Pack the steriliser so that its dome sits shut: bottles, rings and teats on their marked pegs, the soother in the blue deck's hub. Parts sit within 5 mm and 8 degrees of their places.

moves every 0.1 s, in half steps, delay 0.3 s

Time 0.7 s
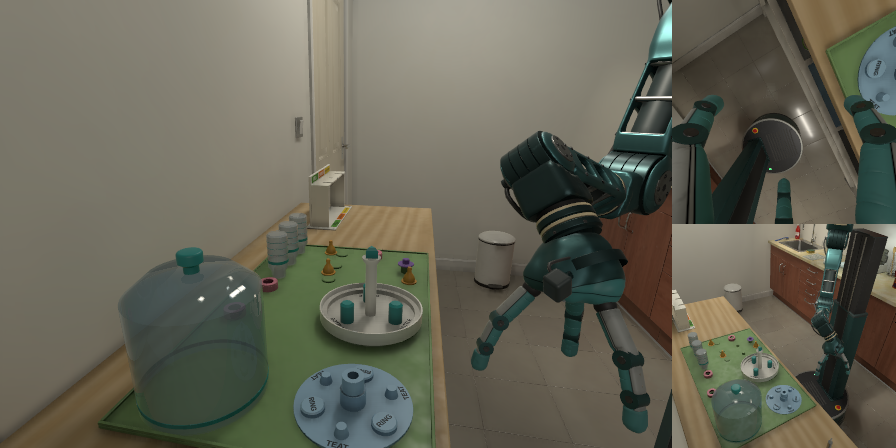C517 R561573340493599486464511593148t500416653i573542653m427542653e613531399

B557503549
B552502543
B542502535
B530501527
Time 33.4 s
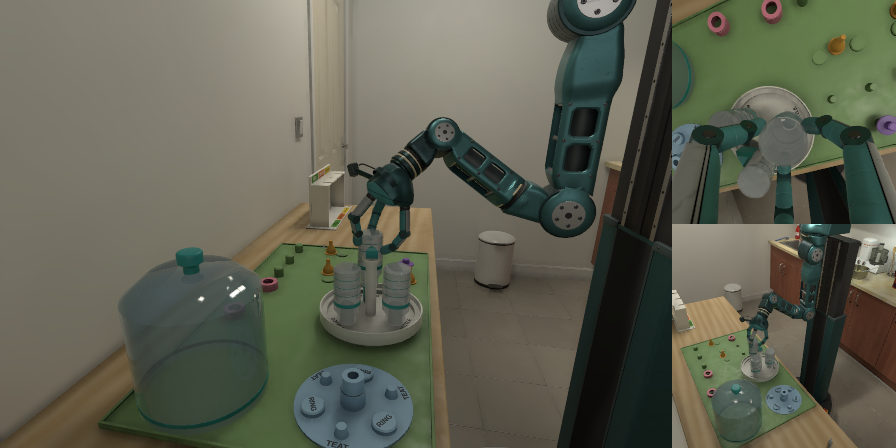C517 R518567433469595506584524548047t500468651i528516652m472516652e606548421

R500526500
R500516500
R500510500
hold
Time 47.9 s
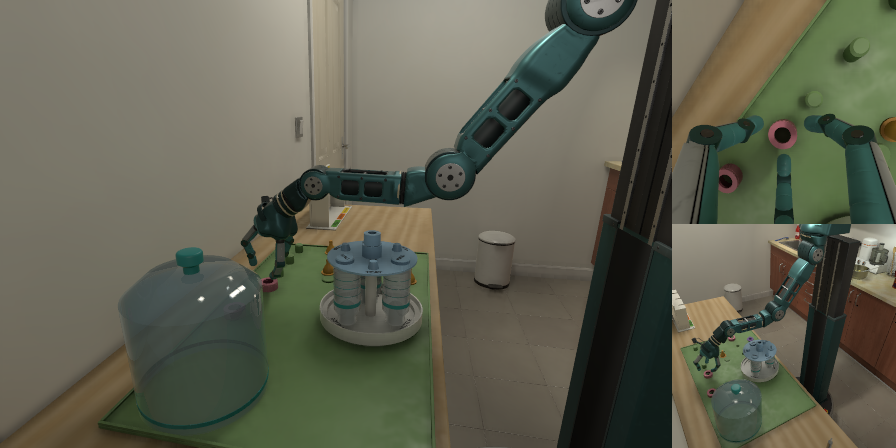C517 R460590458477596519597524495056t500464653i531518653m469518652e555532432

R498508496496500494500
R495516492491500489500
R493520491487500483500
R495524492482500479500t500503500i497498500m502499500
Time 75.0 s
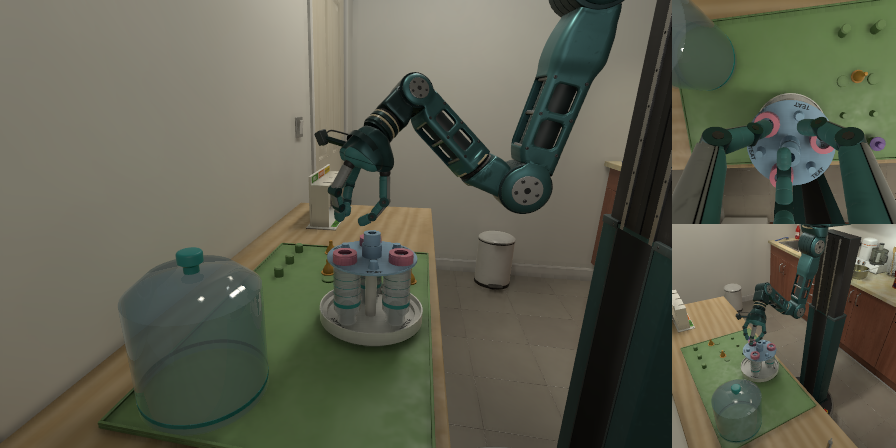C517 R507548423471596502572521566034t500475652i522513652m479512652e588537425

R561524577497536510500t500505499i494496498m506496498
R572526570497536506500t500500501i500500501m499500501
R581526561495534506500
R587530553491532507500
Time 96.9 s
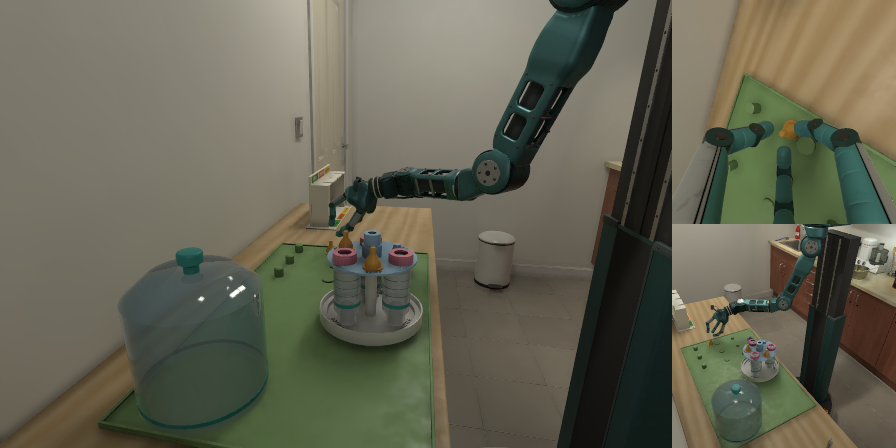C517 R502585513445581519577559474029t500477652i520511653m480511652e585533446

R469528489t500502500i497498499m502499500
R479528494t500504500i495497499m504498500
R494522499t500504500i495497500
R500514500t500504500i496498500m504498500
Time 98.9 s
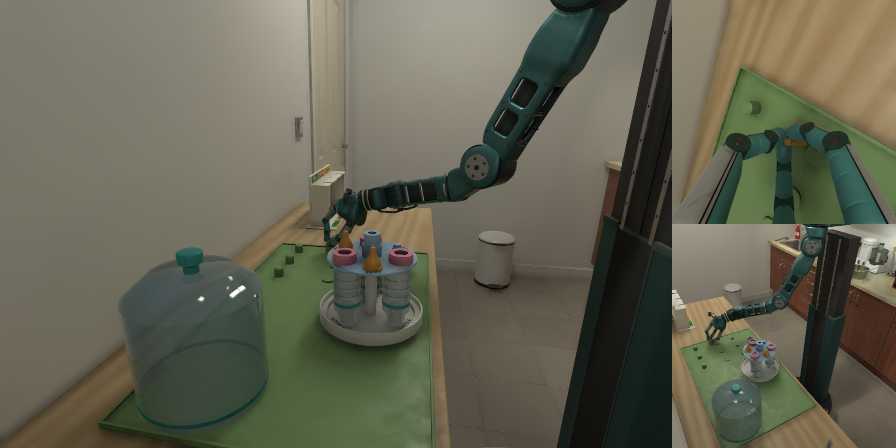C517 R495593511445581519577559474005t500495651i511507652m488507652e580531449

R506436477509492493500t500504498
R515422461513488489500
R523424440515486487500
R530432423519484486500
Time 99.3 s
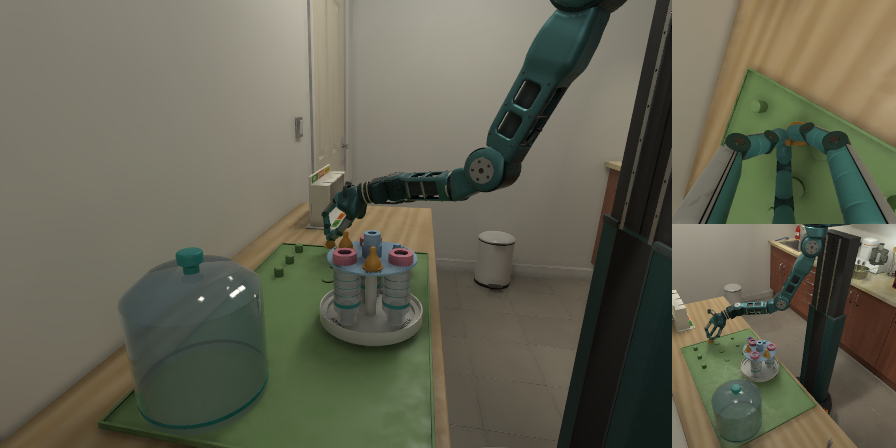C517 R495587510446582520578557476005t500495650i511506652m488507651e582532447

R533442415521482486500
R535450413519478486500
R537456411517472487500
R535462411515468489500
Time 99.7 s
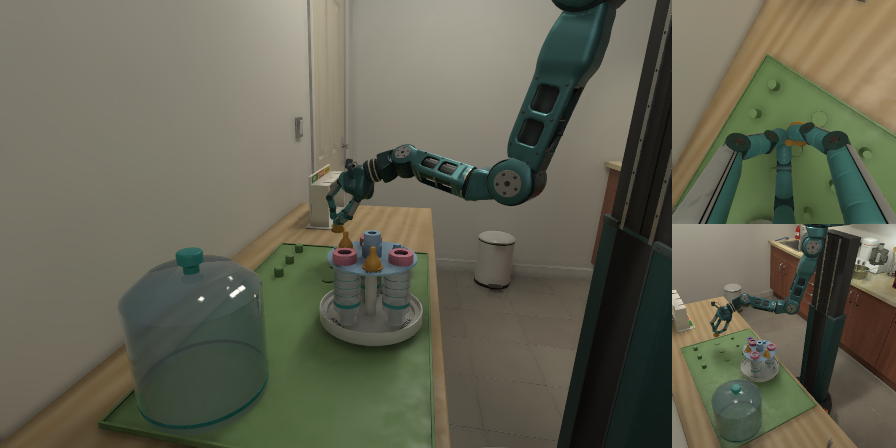C517 R501571496452584525586551493005t500495650i511506652m488507651e589537435

R535466411513466491500
R535468411507464491500
R535468411501464492500
R533468413496464494500
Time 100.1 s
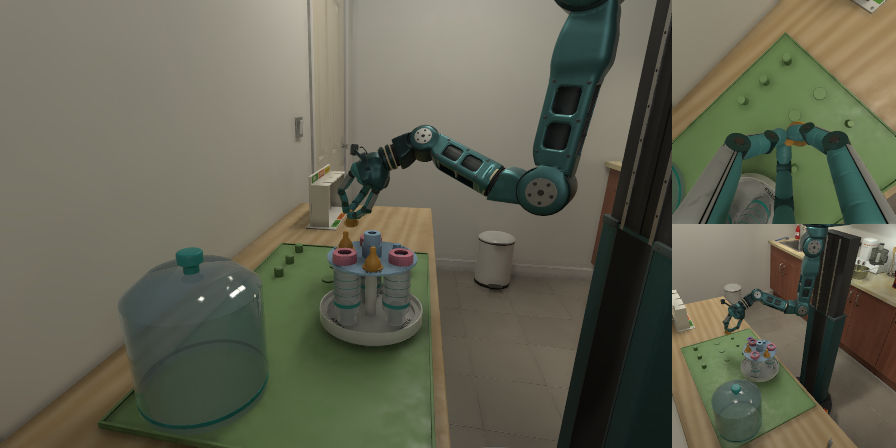C517 R510561474454585526589541520005t500495650i511506652m488507651e601539423

R533470417488464495500m510495495
R532474421482466496500t500503498i490495494
R530476423478468498500i490495494
R530480423476470498500m510495495
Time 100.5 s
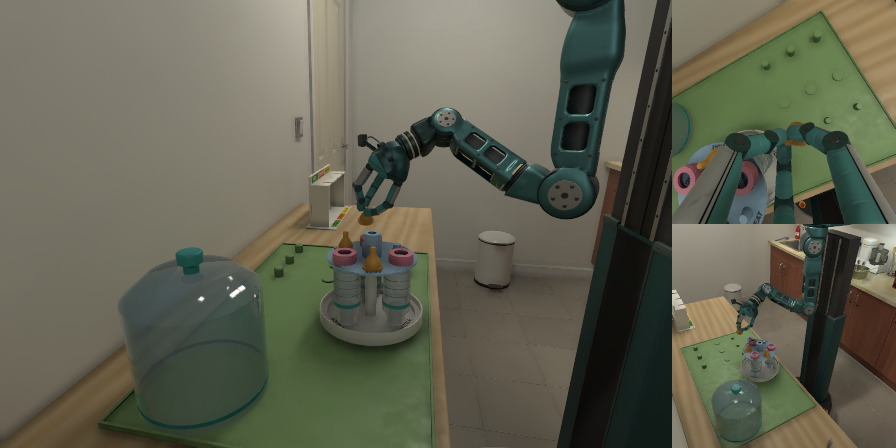C517 R517555457453587515584538540005t500495650i511506651m488507651e606539420

R530484421474472498500i490495495m510495495
R530490425474474496500t500503499i490495495m510495495
R525502436476478496500i490495495m510495495
R518514452480484498500m510495495
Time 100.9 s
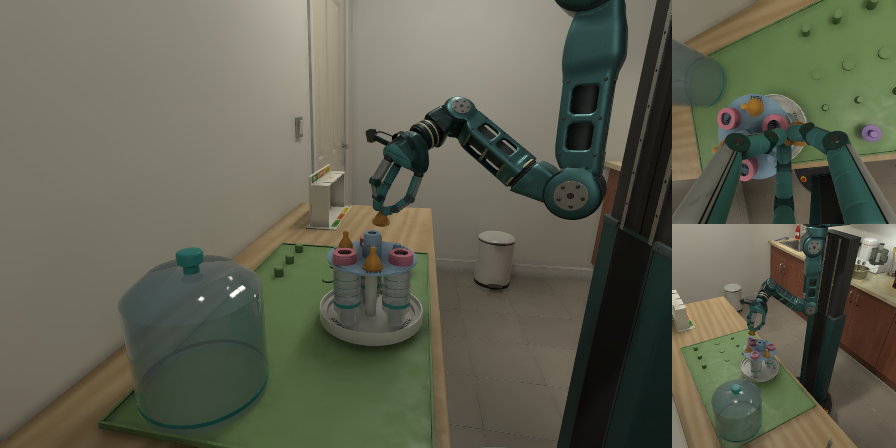C517 R524550439455589490574543551005t500495650i511506651m488507651e608538418

R510518473488490499500m510495494
R503516492494496500500m510495494
R500508498496498500500m510495494
Rm510495495
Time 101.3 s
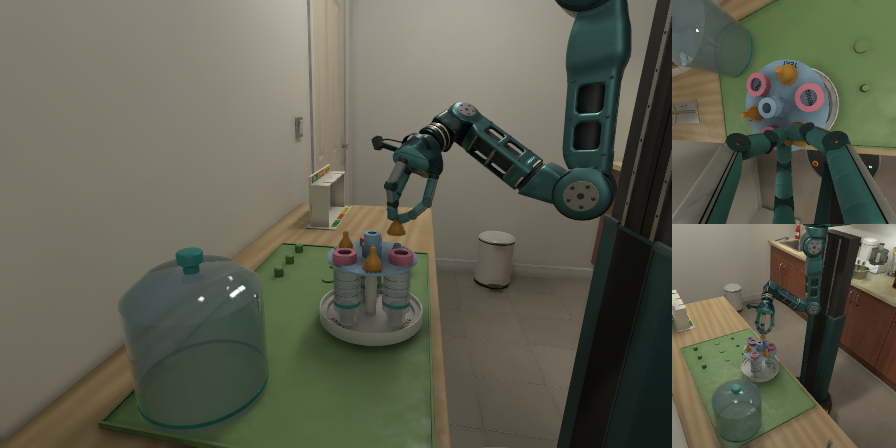C517 R529551426459586470568550554005t500495651i511506651m488507651e611538416

Rm510495495
Rm510495495
hold
hold
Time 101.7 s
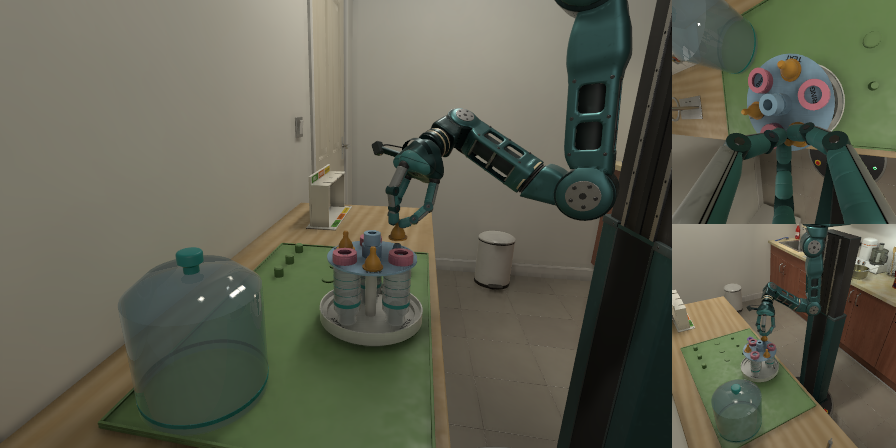C517 R529553425460586468567552553005t500495651i511506651m488507651e611538415

R498510500502500498500
R496520500506500496500
R496524498i489495494
R498522498i489495494
R500516500i489495494
R502510500i489495494
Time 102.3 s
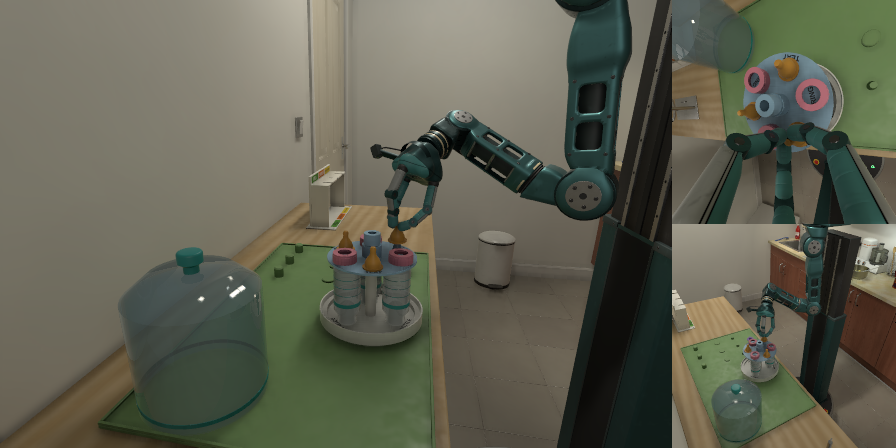C517 R529555425461587470568549555005t500495651i511506651m488507651e612538415

Ri489495494
Ri489495494
Ri489495494
Ri489495494
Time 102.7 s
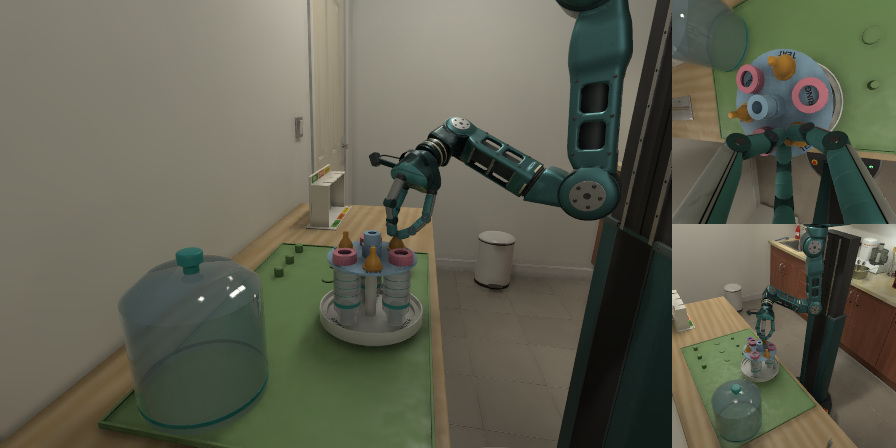C517 R529559425462587470568549555005t500495651i511506651m488507651e613538414

Rt500502499i492496496m508496496
Rt500501500i497499499m503499499
R500502500t500499500i501500500m499500500
Rt500499500i501501500m499501500
Rt500498500i501501500m499501500
Rt500497500i502501500m498501500
Rt500492500i505503500m495503500
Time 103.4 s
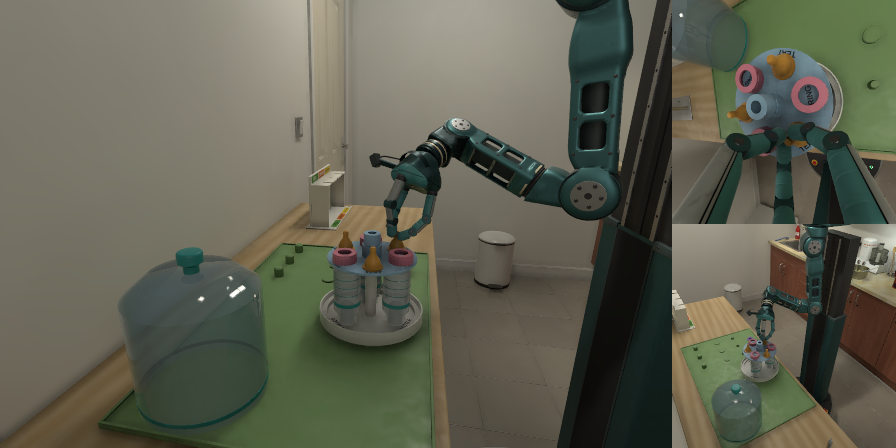C517 R529559425461587470568549555007t500494651i512507652m487508652e613538414

Rt500489501i506504500m494504500
Rt500490501i505503500
R500496502i501501500m499501500
R500482502t500497501m501499501
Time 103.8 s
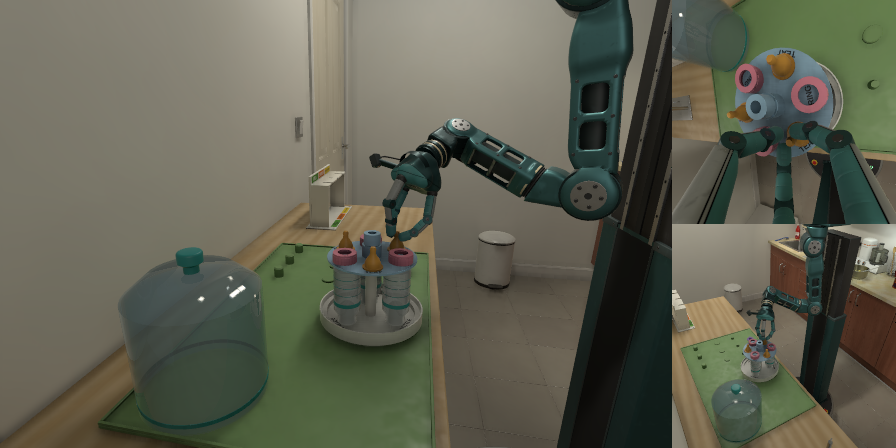C517 R529559425461587470568549555019t500486651i516509652m483510652e613538414

R500470504502504502500t500495501i502501501m499501501
R510468525510510503500t500493501i505503501m496502501
R520474548518518504500t500494500
R525490562522524504500m497502500
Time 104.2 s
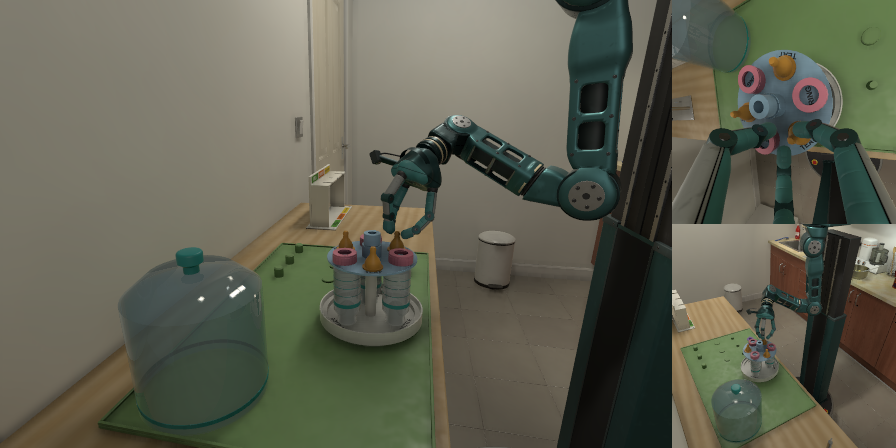C517 R529556425461587470568549555025t500480652i518510652m481511652e612538415

R528508566522528502500
R528518566520530502500
R526524566518530502500
R524526566514532501500
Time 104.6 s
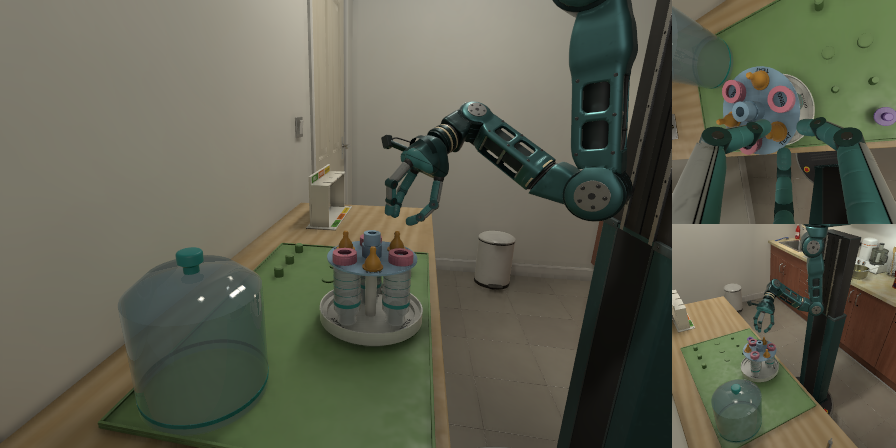C517 R533553437455589488574544550036t500474653i523513653m477513653e614537411

R526530566508534501500
R526532568502536502500
R526536568496536502500
R526542570490534505500
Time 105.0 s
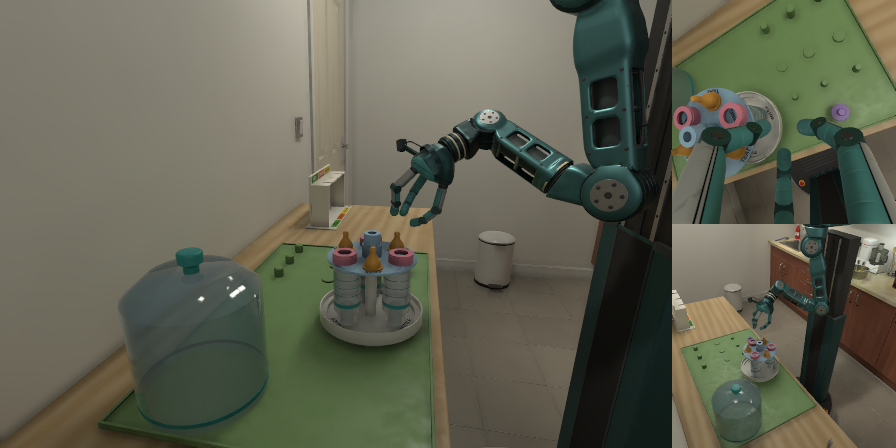C517 R539558452454588509584540536037t500474653i523513653m477513653e617535404

R526550570485530509500
R524560566481526514500
R521568558479522516500
R518566543483516515500
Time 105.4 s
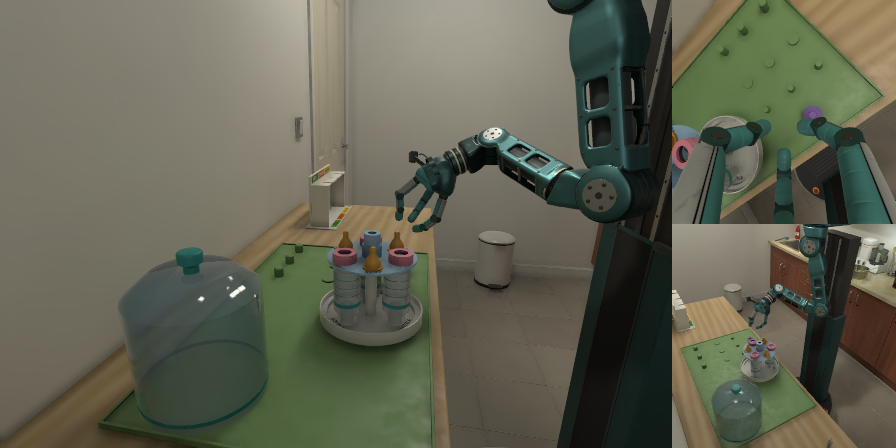C517 R545566467454588516589544511037t500474653i523513653m477513653e613535400

R512558525485510513500
R505542512491506509500
R500526504494504504500
R500512500498502502500
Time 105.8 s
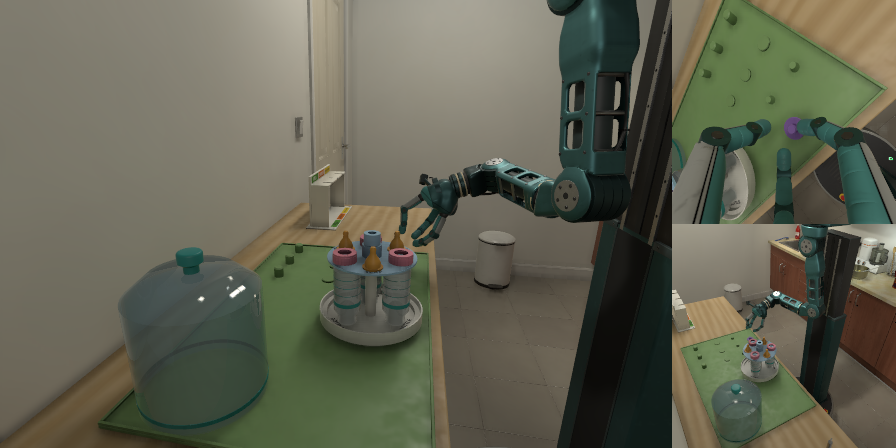C517 R549581478446584511583555491037t500474653i523513653m477513653e606537405

hold
hold
hold
hold
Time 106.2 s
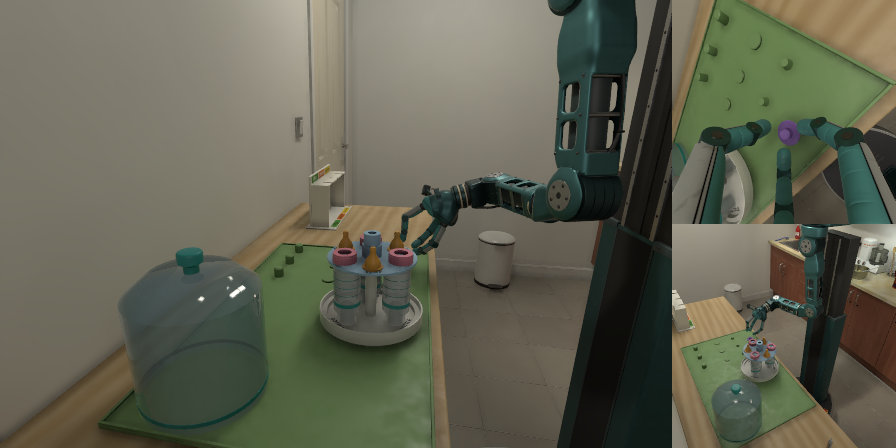C517 R549585479443582509581558487037t500474653i523513653m477513653e605537407

R485508491500500496500
R471520484499498492500t500503500i497498500m503498500
R471528484497498492500t500505500i495497500m505497500
R481532490498500494500t500505500
R490524497t500505500i495497500m505497500
R496514500t500505500i495497500m505497500
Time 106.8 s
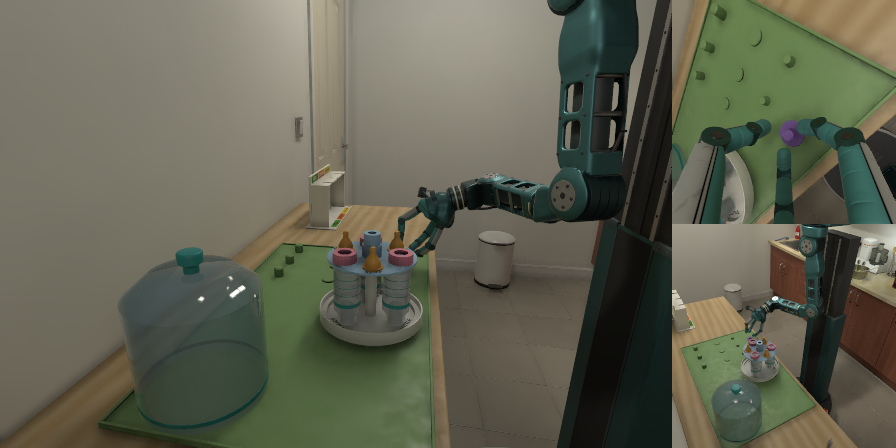C517 R546588477446584509583555488036t500474653i523513653m477513653e606537407

R500506500t500505500i495497500m505497500
Rt500505500i495497500m502499500
Rt500505500i500500499m500500499
Rt500505500i500500499m500500499
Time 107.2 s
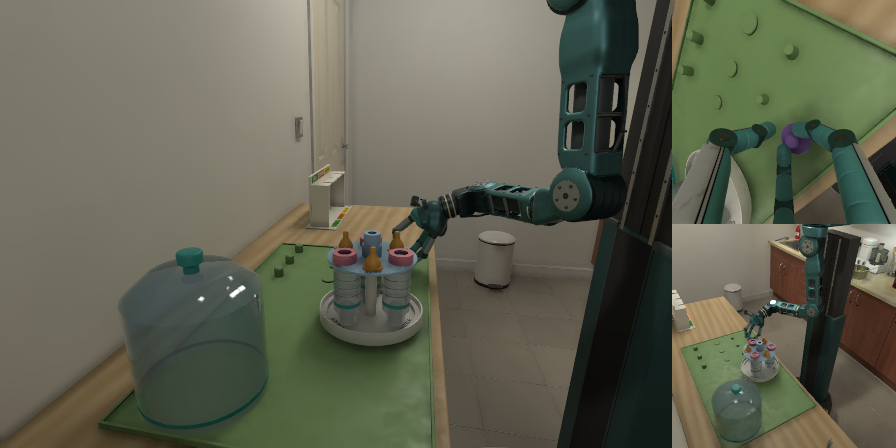C517 R543593476448585508584553487022t500481653i517510653m483510653e607537408

Rt500505500
Rt500505500
Rt500505500
Rt500505500
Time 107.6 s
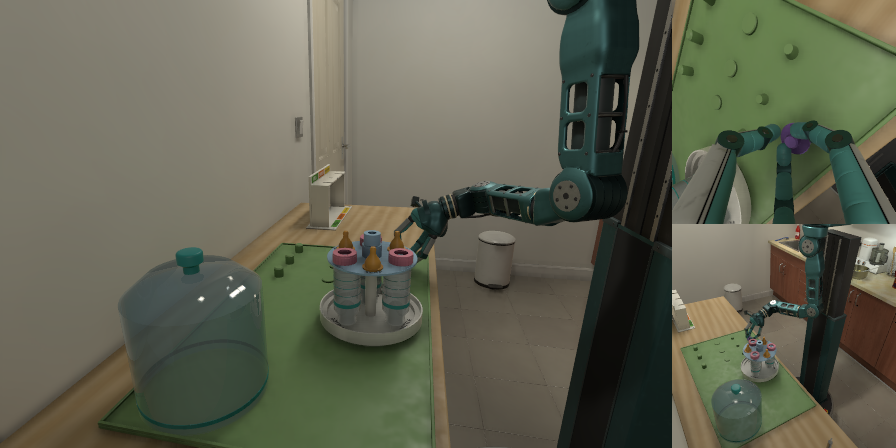C517 R543593476448585508584553487016t500488653i516509653m484509652e607537408

Rt500502499i497498499m503498499
Rt500503497i493496497m507496497
Rt500506495i489493494m511494494
hold
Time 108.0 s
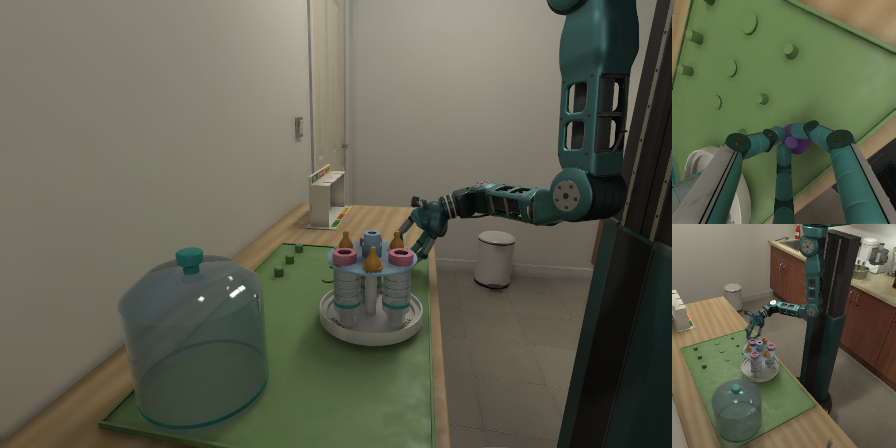C517 R543593476448585508584553487013t500493653i516509652m484509652e607537408

hold
Rt500503499m510494495
hold
hold
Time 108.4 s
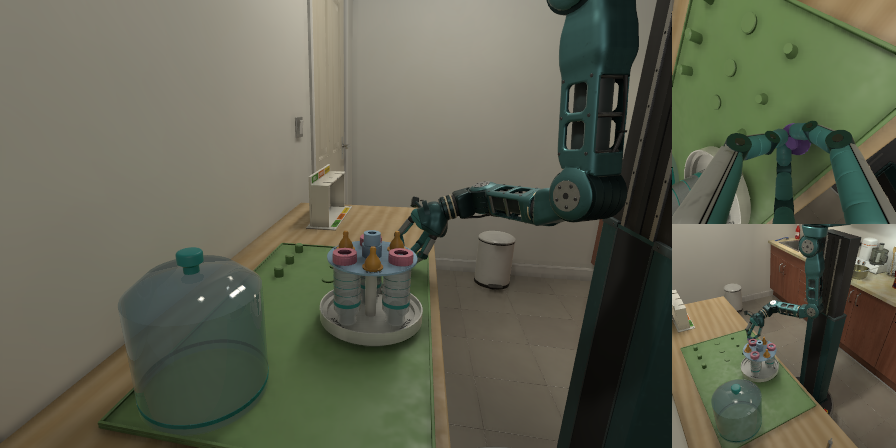C517 R543593476448585508584553487008t500497650i514508652m485509652e607537408

hold
hold
hold
R500490500
R500474500
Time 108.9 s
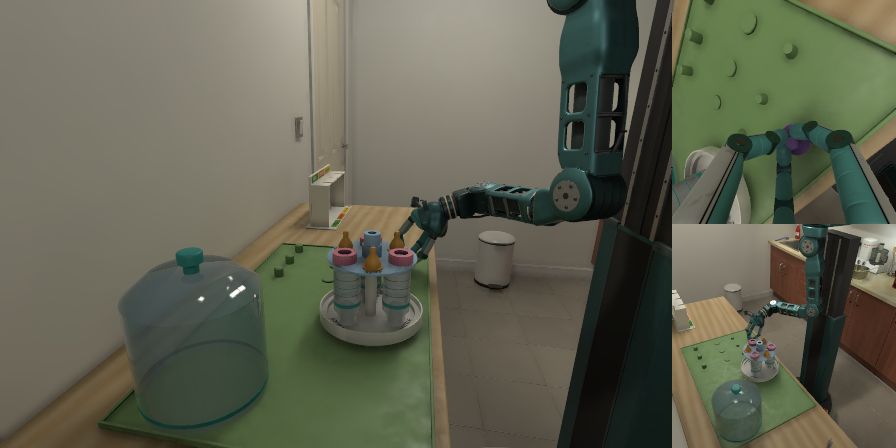C517 R543593476448585508584553487008t500497650i514508652m485509652e607537408

R497452492504498498500i489494494
R492434481509496493500
R483428461511492491500
R473428446513488491500i489494495
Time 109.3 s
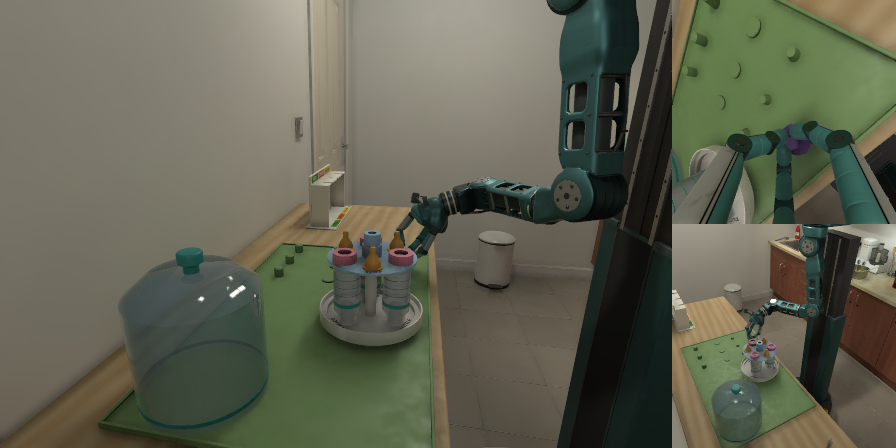C517 R543587476448585509584552488008t500497650i514508652m485509652e608537407

R468432434515484493500i489494495
R466434429514480495500
R466438429510476497500i489494494
R466442429508472499500i489495494m511495495
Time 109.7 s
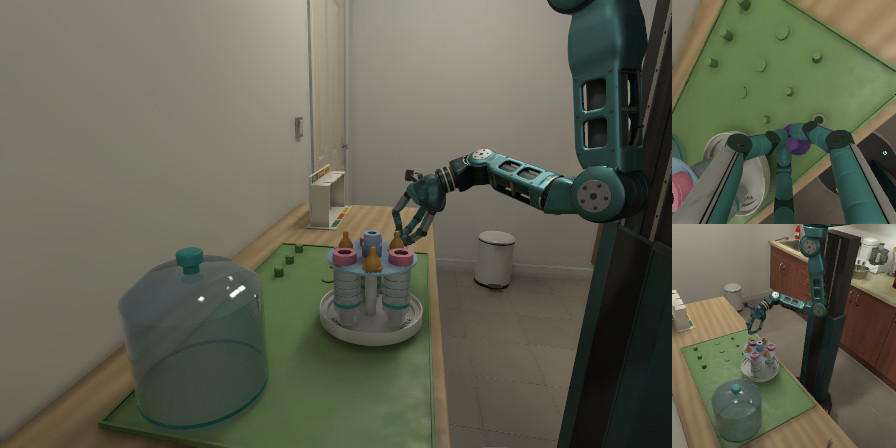C517 R539574467453588513588547498008t500497650i514508652m485509652e613536403

R464444425502470500500i489495494m511495495
R464444425496468500500i489495494m511495495
R464446427492468503500i489495495m511495495
R462448425486468501500i489495495m511495495
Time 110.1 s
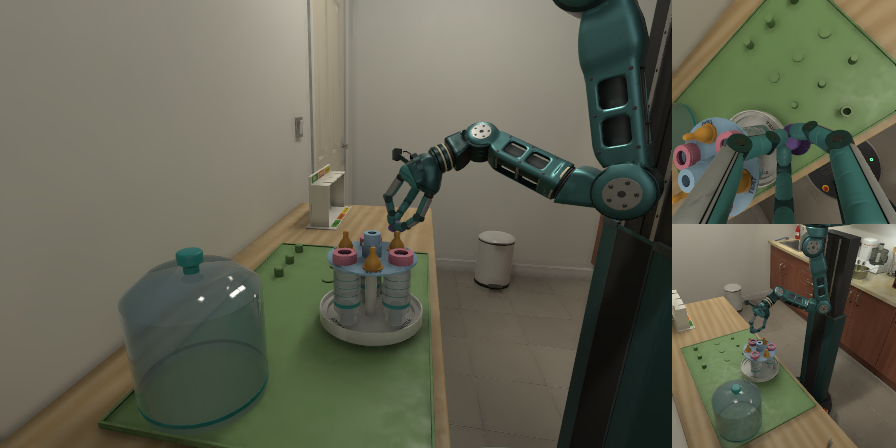C517 R531560451453588511588544519008t500497650i514508652m485509652e621535404

R461454423482472500500i489495495m511495495
R461456423480474502500i489495494m511495495
R466470433482478501500i489495494m511495495
R471488444486484499500i489495494m511495495
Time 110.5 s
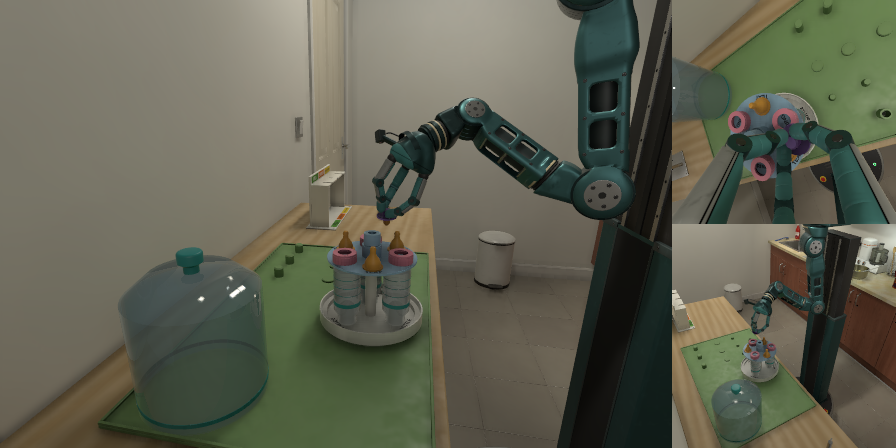C517 R523548434452588494581547535008t500497650i514508652m485509652e617537413

R481504461490490501500i489495495m511495495
R493512483i489495495m511495495
R500512496498498500500i489495495m511495495
R500504500498498500500i489495495m511495495
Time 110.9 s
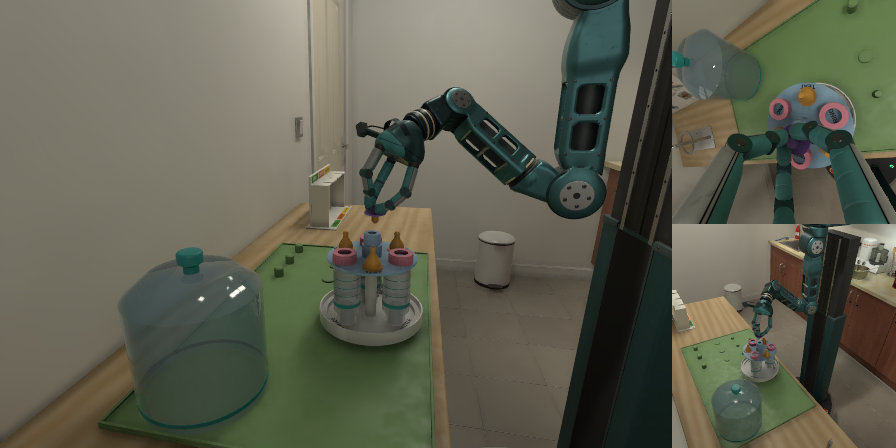C517 R516544419454586476575552541008t500497650i514508652m485509652e608538420

Ri489495495m511495495
Rt500502499i488495495m511495495
Ri488495494m511495495
Ri488495494m511495495
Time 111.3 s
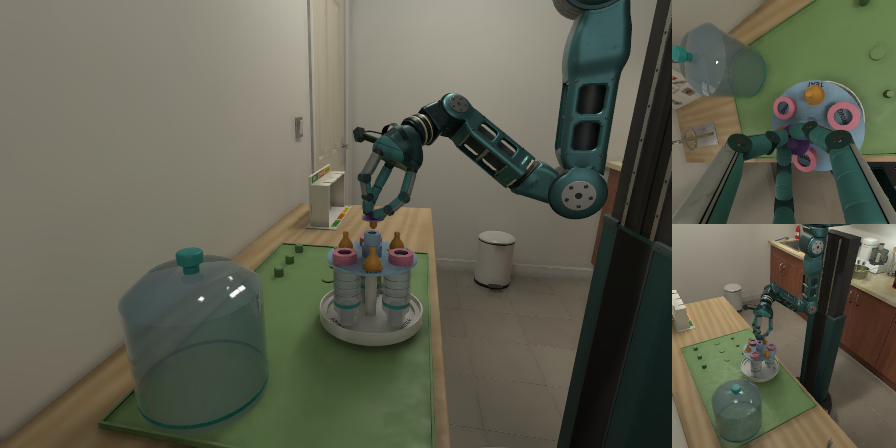C517 R516545418454585475575552541008t500497650i514508652m485509652e609538420

Ri488495494m511495495
Ri489495494m511495494
Ri489495494m511495494
R500510500i489496494m511495494
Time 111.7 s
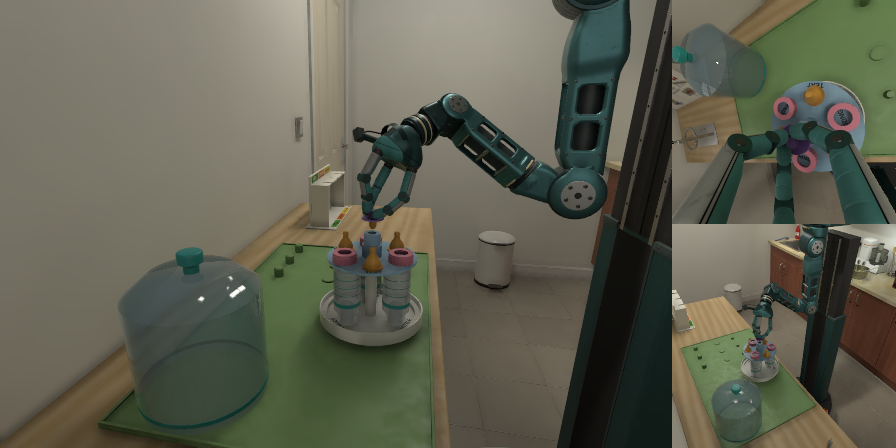C517 R516545418454585475575552541008t500496650i514508652m485509652e609538420

R500522502498500502500i488496494m511496495
R500528502i488496494m511496495
R502526500i488496494m511496495
R502520500i488496494m511496495
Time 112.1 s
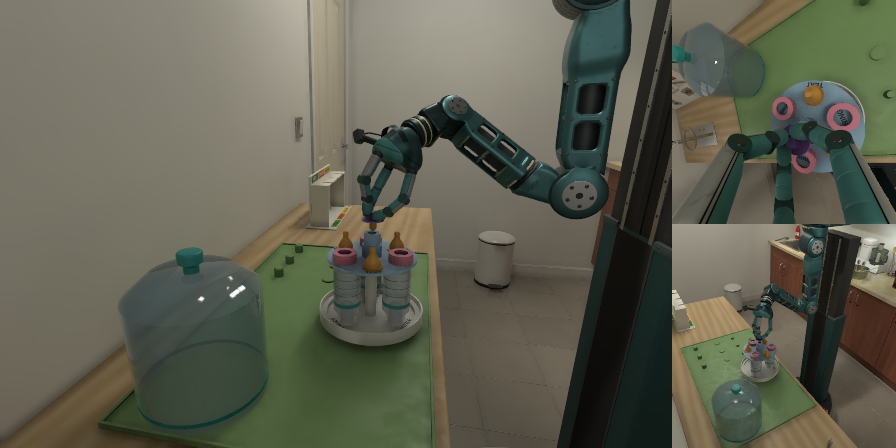C517 R515547418454585475574553541008t500497650i514508652m485509651e609538420

R500512500i488496494m511496495
R498506500i488496494m511496495
Ri488496494m511496495
Ri488496494m511496495
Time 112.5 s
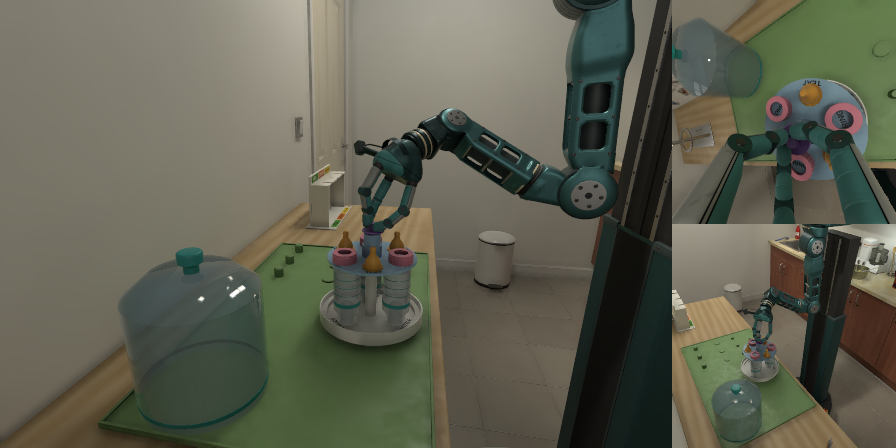C517 R516552419453585474574553541008t500497650i514508652m485509652e612538418

Ri488496494m511496495
Ri489496495m510496496
Rt500501499i495498498m505498498
R500502500t500499500i501500500m500500499
Rm499500500
Rt500498500i501501500m499501500
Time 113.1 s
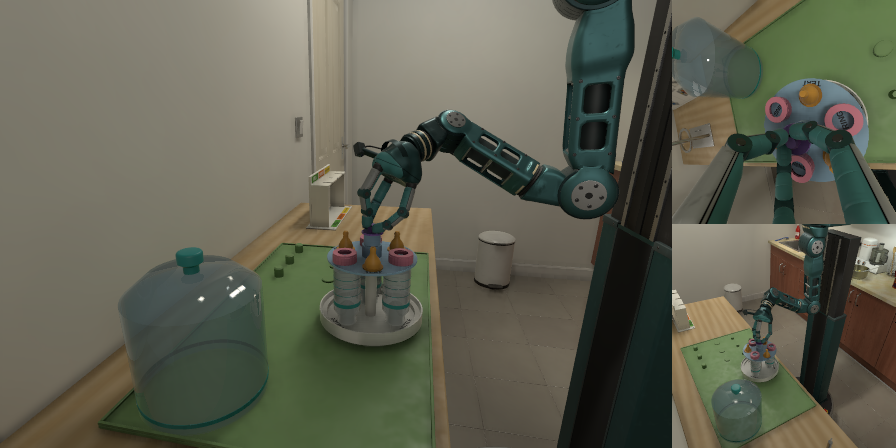C517 R515552419453584474574553541008t500497650i514508652m485509652e612538418

Rt500497500i502501500m498501500
Rt500496500i504502500m496502500
Rt500484501i510506500m490506500
Rt500485502i511506501m489507501
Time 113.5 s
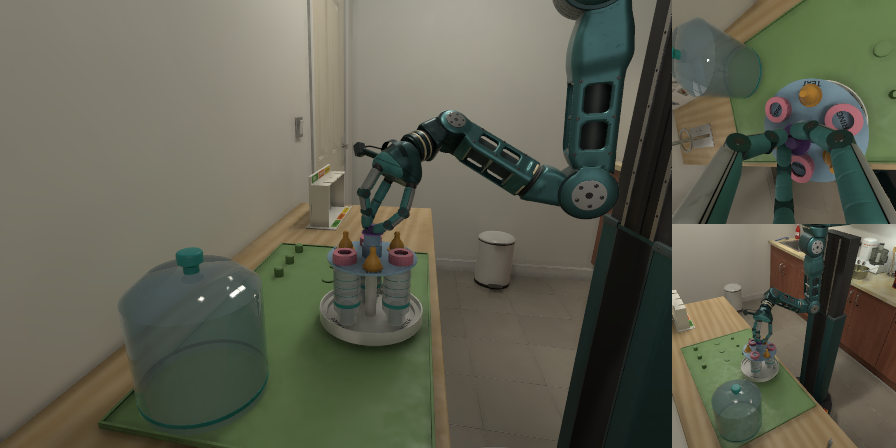C517 R516552419453584474574554541012t500494650i516509652m483510652e612538418

Rt500487502i511507501m488507502
Ri510506502m490506502
R498494498m491505502
R494478495502502500500t500494500i507504501m489506501
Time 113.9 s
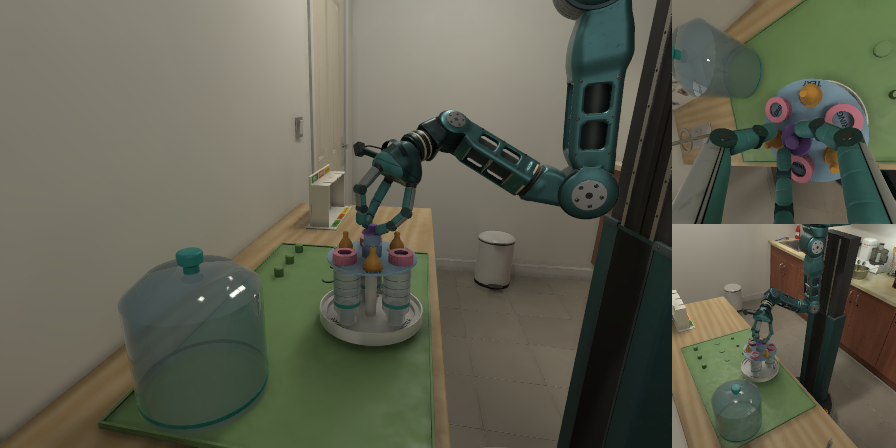C517 R515552419453584474574554541030t500480652i521512651m478513651e612538418

R472468480510502501500t500490500i505503500
R447472462518504502500i501501500m499501500
R427476448521504506500i498499500m503498500
R417480441517504507500i496498500m505497500
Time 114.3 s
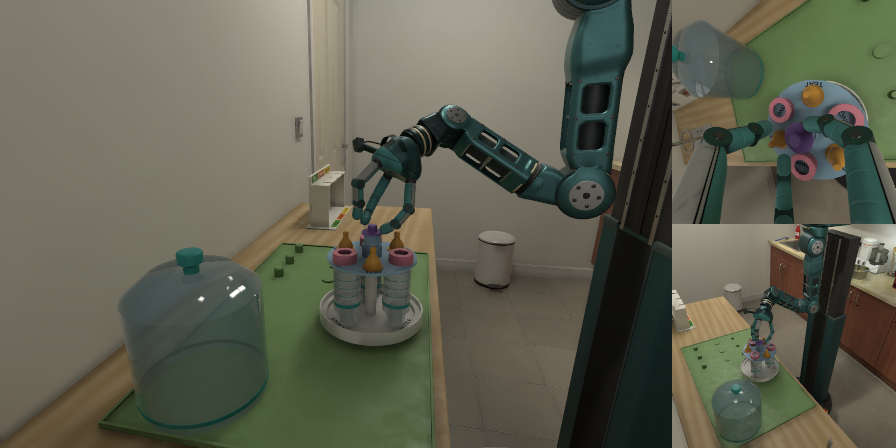C517 R513548417453585477574552542053t500472652i532518653m466520652e609538420

R413482439511502507500m505497500
R415484439505500508500
R417486441500498506500
R415486443499498506500
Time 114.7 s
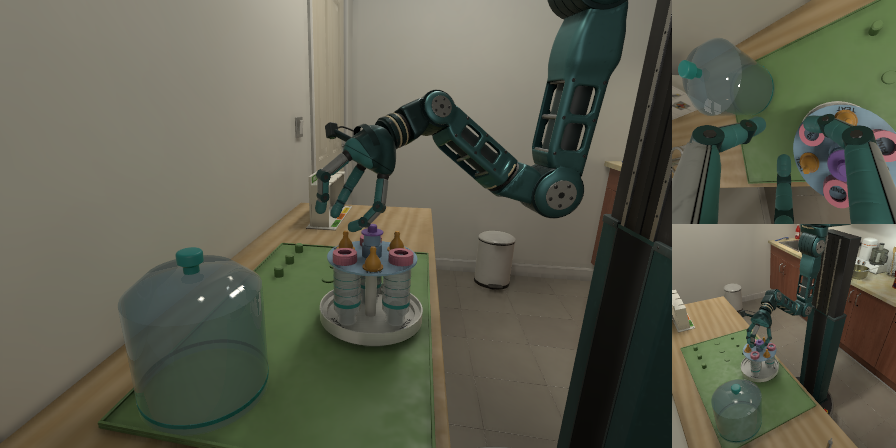C517 R498544407450586489574549546053t500467652i530517653m469518652e598539422

R413486443498498504500
R413488443500498502500
R413488443506500498500
R415488443514502497500
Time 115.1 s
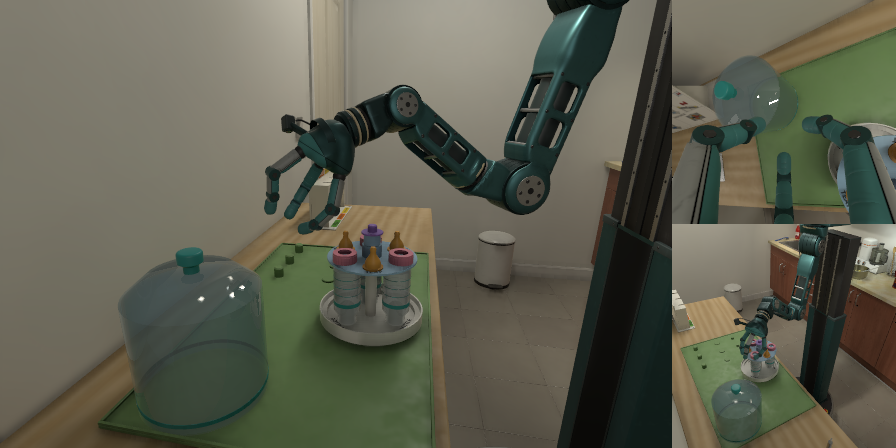C517 R479541394446584489571552547050t500467652i529517653m471517652e581536418

R425488446516502497500
R438490457516504497500
R457494471514504497500
R475496484508502497500
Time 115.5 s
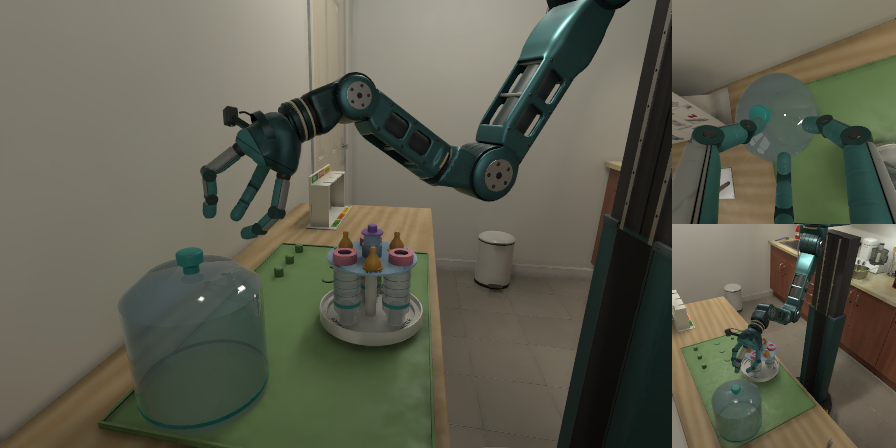C517 R458538379448586496573546551050t500467652i529517653m471517652e558525408

R488498495504500500500
hold
R502500500500500500500
R502500500
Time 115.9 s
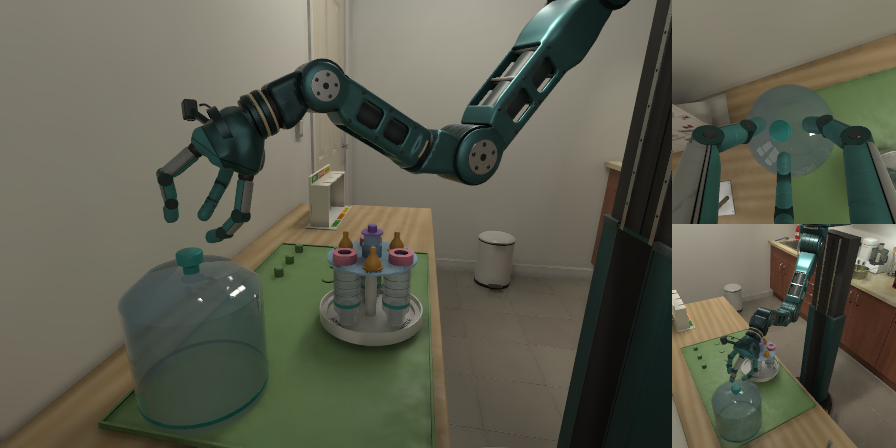C517 R452537375450587503575541552050t500467652i529517653m471517652e552519404

hold
hold
R496500496500500494500
R491500493499500488500
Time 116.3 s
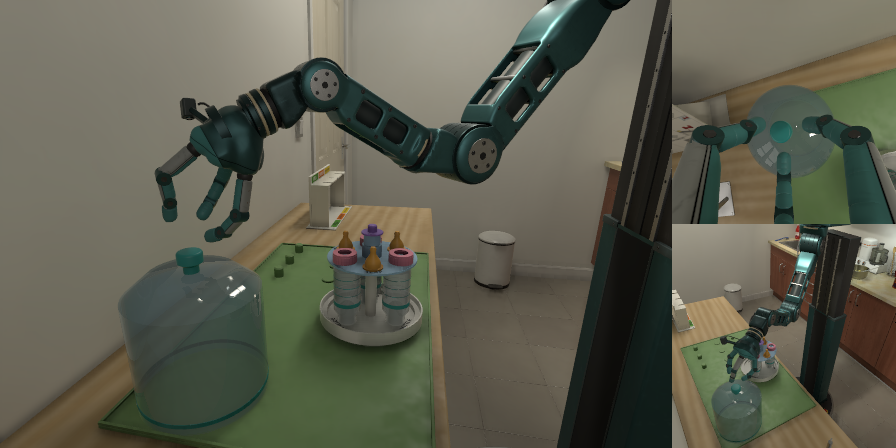C517 R452537375450587504575541553050t500467652i529517653m471517652e551519403

R489510491498500478500
R489524491498500472500
R489530491498500470500
R491534493498500472500t500503500i497498500m502499500
